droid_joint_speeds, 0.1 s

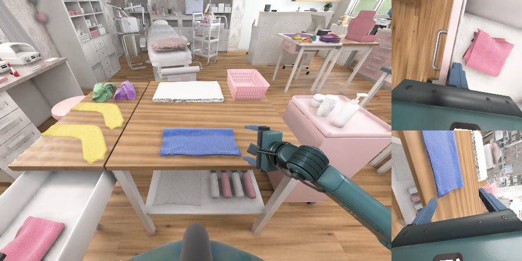R joints 18 47 -30 128 -157 58 -47, 498 -180 899, 81 29 -51, 53 1 85, 100. L joints 34 110 -93 135 35 -56 -35, 150 492 757, 1 36 -93, 100 1 1, 0. Torso joints 342. Base. Head 0 40. Camera 115 0 1279, 76 0 -64, 0 -100 0

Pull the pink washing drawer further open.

[0.00, 0.00, 0.00, 0.00, 0.00, 0.00, 0.00, 0.09, -0.03, 0.05, -0.07, 0.03, -0.10, 0.06, 0.06, 1.00, 0.000, 0.000, 0.000, 0.00, 0.00, 0.00]
